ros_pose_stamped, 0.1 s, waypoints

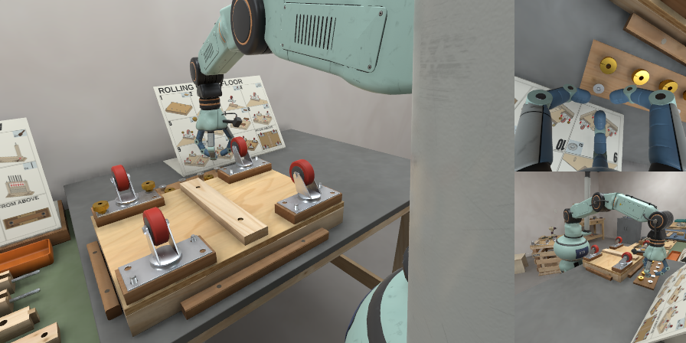R 673 -86 59, -1 1 -100, 9 100 1, 31, tips 0 -24 132, 20 12 132, -20 11 133. Base. Camera -81 286 352, 76 -53 -39, -59 -81 -5
pose: {position: {x: 0.6734, y: -0.0863, z: 0.0594}, orientation: {x: -0.045, y: -0.999, z: -0.003, w: 0.003}}
gripper: {position: 0.0309}
thumb: {thumb_x: 0.0000, thumb_y: -0.0238, thumb_z: 0.1324}
index: {index_x: 0.0198, index_y: 0.0119, index_z: 0.1322}
middle: {middle_x: -0.0205, middle_y: 0.0114, middle_z: 0.1326}
base: {forward: 0.0000, left: 0.0000, turn_left: 0.000}

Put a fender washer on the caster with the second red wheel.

pose: {position: {x: 0.6755, y: -0.0863, z: 0.0499}, orientation: {x: -0.045, y: -0.999, z: -0.002, w: -0.002}}
thumb: {thumb_x: 0.0000, thumb_y: -0.0234, thumb_z: 0.1322}
index: {index_x: 0.0199, index_y: 0.0121, index_z: 0.1322}
middle: {middle_x: -0.0190, middle_y: 0.0108, middle_z: 0.1319}
base: {forward: 0.0001, left: 0.0003, turn_left: 0.000}
